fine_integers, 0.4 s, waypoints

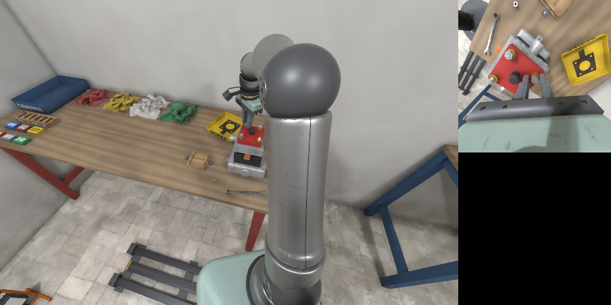R 558 -31 221, 0 0 -100, 94 35 0, 21. Head -10 48. Camera 10 137 680, 65 -11 -75, -17 -99 0
55767,-3061,22134,17835,25828,10,2134,-1706,8439

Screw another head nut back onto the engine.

55763,-3058,22228,4755,31028,27,2134,-1730,8437
